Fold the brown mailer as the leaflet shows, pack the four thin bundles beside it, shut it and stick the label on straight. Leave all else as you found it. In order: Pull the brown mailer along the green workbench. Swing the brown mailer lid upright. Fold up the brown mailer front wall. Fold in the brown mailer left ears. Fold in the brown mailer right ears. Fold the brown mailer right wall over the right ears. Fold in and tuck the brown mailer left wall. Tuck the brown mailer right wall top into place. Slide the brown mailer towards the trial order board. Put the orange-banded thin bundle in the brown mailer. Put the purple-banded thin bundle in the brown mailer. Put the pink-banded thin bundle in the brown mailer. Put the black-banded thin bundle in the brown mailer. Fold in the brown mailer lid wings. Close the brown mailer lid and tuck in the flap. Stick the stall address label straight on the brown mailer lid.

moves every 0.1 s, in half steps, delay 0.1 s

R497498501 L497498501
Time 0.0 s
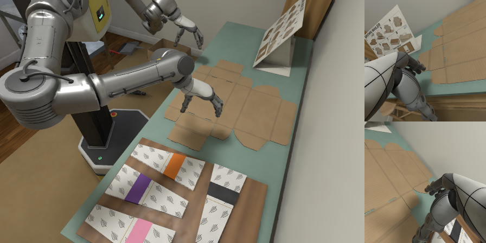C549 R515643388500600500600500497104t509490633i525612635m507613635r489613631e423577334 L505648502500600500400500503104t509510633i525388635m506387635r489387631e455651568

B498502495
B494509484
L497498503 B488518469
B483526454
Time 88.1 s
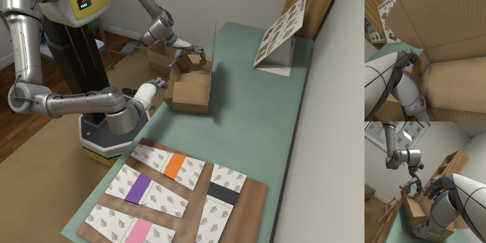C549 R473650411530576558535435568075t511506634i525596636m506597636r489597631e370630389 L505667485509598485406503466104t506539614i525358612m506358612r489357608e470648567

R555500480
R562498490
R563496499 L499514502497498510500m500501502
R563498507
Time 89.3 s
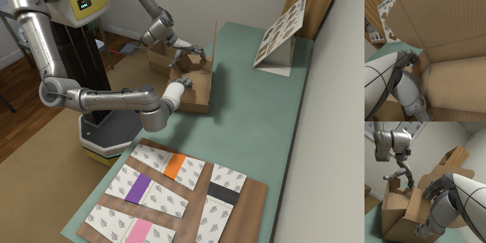C549 R497652416529577557534436568074t511506634i525596636m506597636r489597631e394628393 L505667485509598484406503465104t506539615i525357612m506356612r489357608e470648567

R503522530
R502514520i500501500
hold
Li495511507
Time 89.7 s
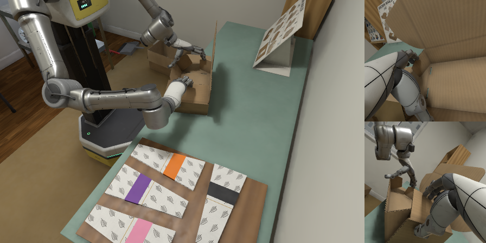C549 R498656421529576557534435568075t511505634i525595636m506597636r489597631e394631396 L505667485509598484406503465104t506539615i525357612m506357612r489357608e470648567

Lm502504502
R500502506497500501500t500499500i501500500m500499500r500499500
R499508510490500505500t500506500i500497500m500498499r500496500
R498516514480502510500t500508500i500496500r500495500
R498518514475502513500t500508500
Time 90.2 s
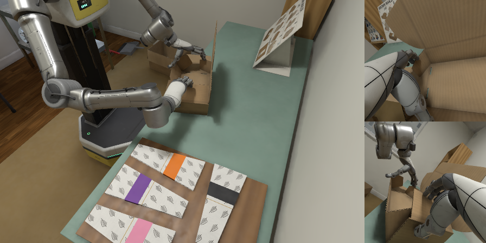C549 R498657422528579555535438570075t511505634i525597635m506596635r489595631e394631396 L505667485509598485406503465104t506539615i525357612m506357612r489357608e470648567

R500520513475500513500t500506500i500493500m500497500r500496500 Lt500501499
R502518513478500510500t500505500i500493500
R503518511482500509500t500504500i500492500m500495500r500497500
R503522511485500508500t500504500m500494501
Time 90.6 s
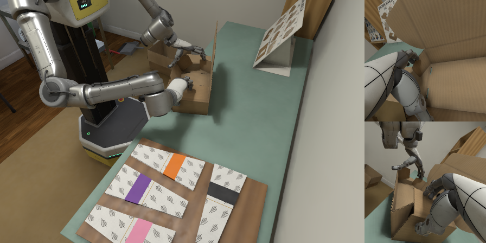C549 R497659424522588541540453579070t512511634i525597635m506597634r489590631e394628394 L505667485509598484406503465104t506539615i526357612m507357612r489357608e470648567

R503526511485500508500t500505500r500498500
R501528511t500505500i500492501 Li494511506
Rt500505500m500495501 Lm500503502
Rt500505500r500499500 Lt500501499
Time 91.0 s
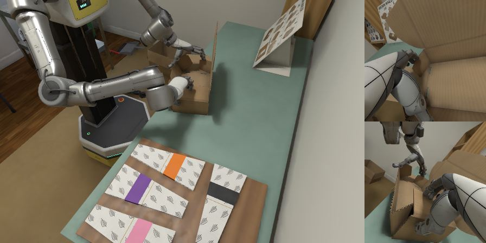C549 R498659424520591537541458581068t512511634i525595635m506596634r489588631e395627393 L505667485509598484406503466104t506539615i526357612m507358612r489357608e470648567

Rt500505500m500495501 Li494511507
Rt500505500
R501528511t500505500
Lm500502502
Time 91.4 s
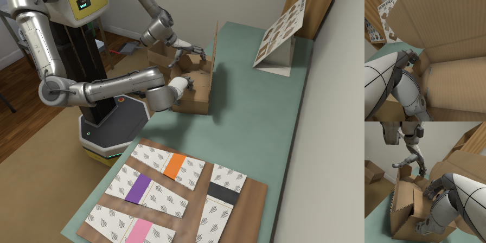C549 R498659424520590538541457581068t512511634i525595635m506595634r489587631e395627393 L505667485509598484406503466104t506539614i526358611m507358612r489357608e470648567

Li493512507
hold
hold
hold
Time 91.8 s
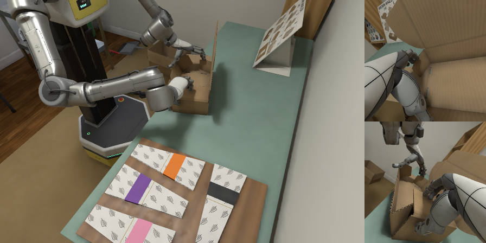C549 R498659425520590538541457581067t512511634i525595635m506595634r489587631e395627393 L505667485509598484406503466104t506539614i525357611m507357612r489357608e470648567

hold
Lm500503502
R501526509492500506500t500505500
R499520508501500503500t500505500 Li496511508
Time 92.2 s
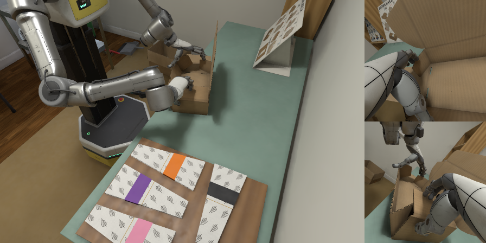C549 R498659425520590537541457581067t512511634i525594635m506595634r489587631e395627393 L505667485509598484406503465104t506539614i523358611m507357612r489357608e470648567

R498510506512500495500t500505500
R499502504518500491500t500504500i500495500r500502500 Li497511508
R499496502523500488500t500501500i500499500m500499500r500505500
R500494500527500488500t500499500i500503500m500502500r500507500 Li498511507
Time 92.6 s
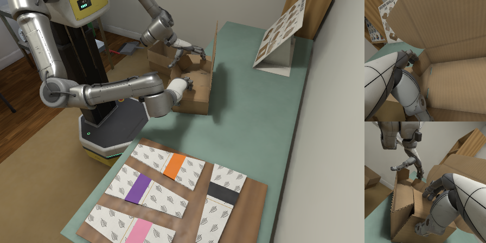C549 R498659424524586546539448576065t512509634i525590636m506591635r489587631e394630395 L505667485510598485406504465104t506540614i523358612m506357612r489357608e470648567

R501494498528500486500
R501494496530500486500i500503500 Li498511507
R501496496530500486500e513510519
R503498499518500491500t501504500 Li499511507
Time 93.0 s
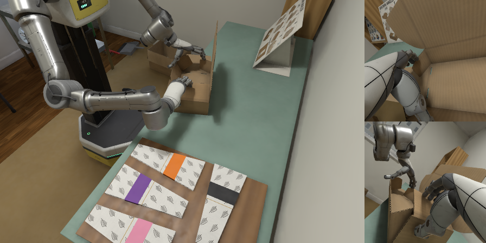C549 R498657424532572562533430564072t511505634i525593636m506593635r489594631e394634398 L505667486510598485406504465104t506539614i523358612m506357612r489357608e470648567

Rt501506500
R502500507503500499500
Rt501506501 Li500511506
Rt501507501
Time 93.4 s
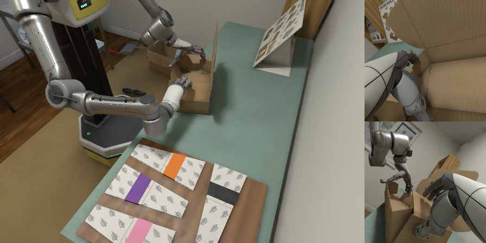C549 R498656423535566567530425558072t511505633i525594636m506593635r489594631e394634399 L505667486510598485407504465104t506539614i523358612m506357613r489357608e470648567

Rt501508501 Li500510507m500503501
Lm500502501
Rt501509500
Li500510507
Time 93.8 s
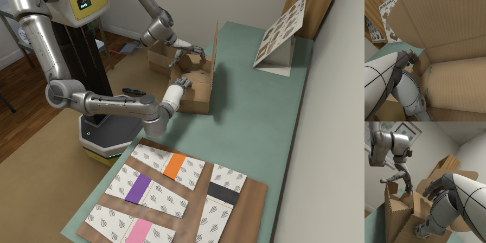C549 R498656423535566567530425558072t511506634i525594636m506593635r489594631e394634399 L505667486510598485407504464104t506539614i524358612m507358612r489357608e470648567

Rt501509500
hold
R498500508 Li501510507m500501501
R490500512t501508501
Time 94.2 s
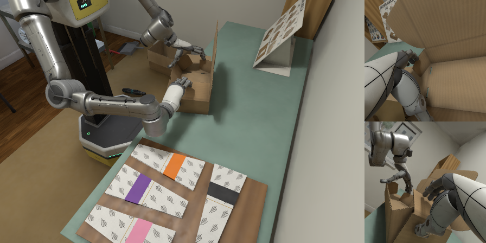C549 R498656423535566567530425558070t512508634i525594636m506593635r489594631e394634399 L505667486510598485407504464104t506539614i524358612m507358612r489357608e470648567

R483500515
R481498515i500499500
R479498514t501506500
R479500514 Lm500501500
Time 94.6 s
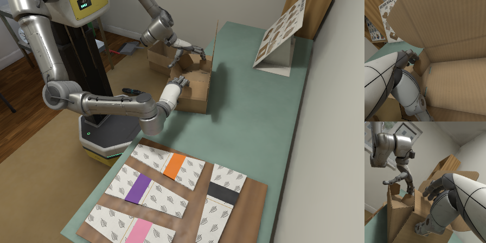C549 R494656425535566567530425558067t512510634i525594636m506593635r489594631e390636399 L505667486509598484407503464104t506540614i525357612m507358613r489357608e470648567

R479500514t501504500
R479500514
R479498514t501503500
R478498516 Lm499500501
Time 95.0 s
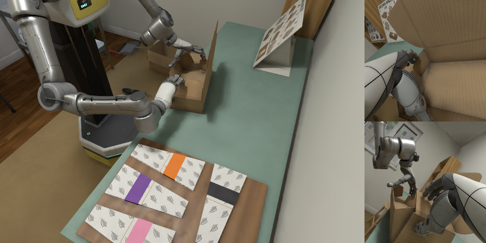C549 R490657427536565567530424558067t512510634i525593636m506593635r489594631e385639400 L505667486509598484406503465104t506540614i526357612m507358612r489357608e470648567

R481498515t501503499 Li498511507
Lm499500500
hold
hold
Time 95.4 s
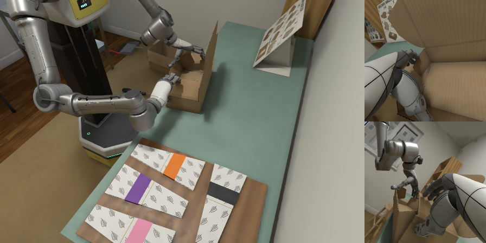C549 R486657429536565567530424558069t512509634i525593636m506593635r489594631e380640400 L505667486508598484406502465104t506540614i526357611m506358613r489357608e470648567

Li497512507m501500500
L499514502498502508500
Rt501504501 L498514508498508508500
R498498506 L496514513499514508500t500500499i497512508
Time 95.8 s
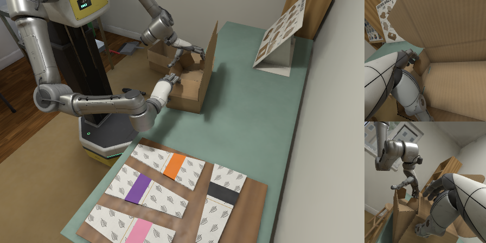C549 R486657429535565567530424558068t512509633i525593636m506593635r489594631e381640400 L505666486508598483406502467104t506540614i525357611m506358612r489357608e470648568

R490498512 L496514518499518508500t500500499
R484498516 L496514518499520508500t500501500
R482498517t500502500 L496514520499520508500t500501499
R480500517 L496514518498520508500e508490542
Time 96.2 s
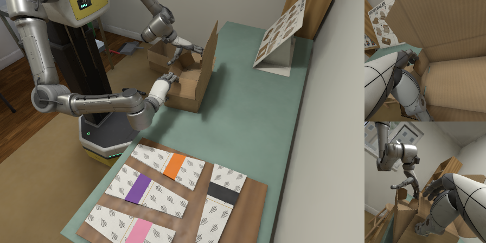C549 R484656431535565567530424558067t512510634i525593636m506593635r489594631e378641400 L504667489506598484402503480104t506539615i524357611m506358612r489357608e471647574

R481500515t500501500 L496512518499520510500m501499500
R481500515 L496512518499520510500i498513509
R483498515t500499500e484500497 L496512518499520508500
R481498515500498500500 L496512518499520508500i499514509
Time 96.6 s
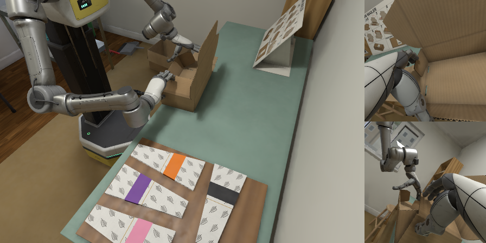C549 R479657434535565567530424558067t512510634i525593636m506593635r489594631e373642401 L504667492505598483400504494104t506539614i524357611m507357612r489357608e473645583

R480500517 L499512516499520510500m500501500
R484500516 L499512516501516511500i499514509m499501500
R491498510 L499514510501510511500
R497500503
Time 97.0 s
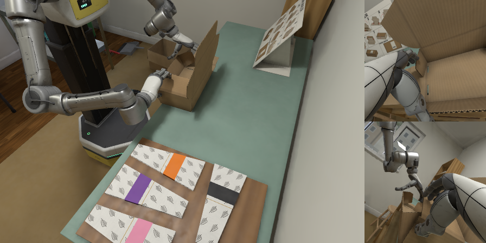C549 R476656437535565567530424558068t512509634i525593636m506593635r489594631e369643400 L504667495503598483400504507104t506539614i525357611m507358612r489357608e474642591

L497514501
Rt500499500 Li499514509
R504498499500498500500 L497514501501500509500
R513498493500494500500 L497518501501498504500
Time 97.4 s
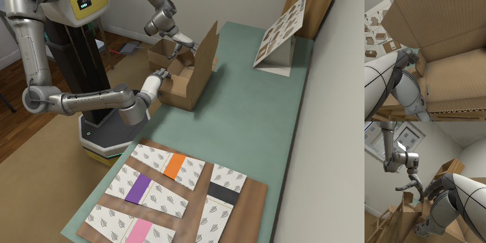C549 R476657437535565567529424558068t512509634i525593636m506593635r489594631e369643401 L504667495503598482400504508104t506539614i525358612m506358612r489357608e474642592

R522498490500490500500 L499522502502498501500
R528498490500490500500 L498522499501498498500
R530500491 L498522499500498500500
R529502495
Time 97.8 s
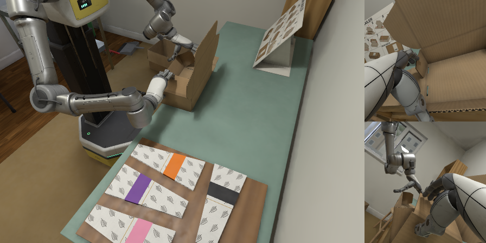C549 R481657434530565570526424559069t512508634i525593636m506593635r489594631e377641400 L504669495510598481401511506104t506539614i525358612m506358612r489357608e472644592

R523502499 L498514499501498509500
R513500500 L498514493501490509500
L499514489502484507500
R501500503t500502500 L500514487501484509500
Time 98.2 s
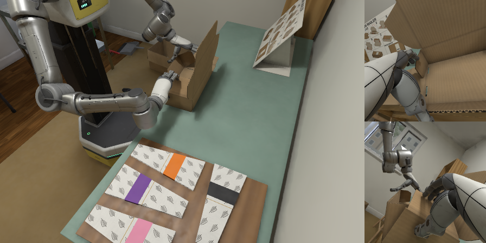C549 R484657433530565570526424560071t511506634i525593636m506593635r489594631e382640400 L504669494513597482401513501104t506539614i525358612m506358612r489357608e471645590

Rt500503500 L500514487499482508500i498513508e497510463
L500514487499482510500
L500512487499482510500
Rt501504500 L500510485496482511500
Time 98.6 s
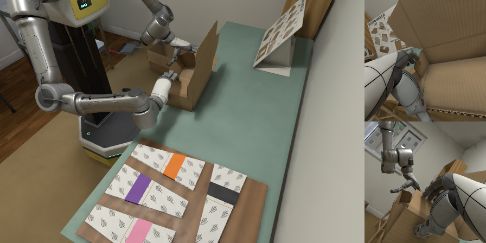C549 R485657433530565570526424560070t511507634i525593636m506593635r489594631e382640400 L504669491515597482402513488104t506539614i526358612m506358612r489357608e470647582

L502510486496482511500i497513508
L502510488496482511500
L504510489496482511500
L504510489496482511500
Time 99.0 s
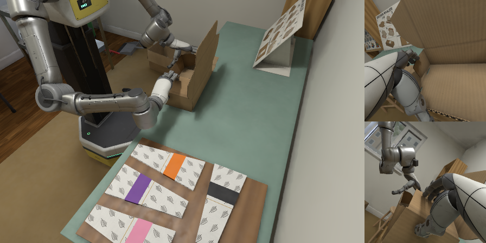C549 R485657433530565569526424560069t512508634i525593636m506593635r489594631e382640400 L505669487517597482404511474104t506539614i526358612m506357612r489357608e468650575

L504510489496482511500
L504510487494482511500t500500501i496513508
L506510489494484511500t500500501e496502472
Rt501504501 Lt500499500
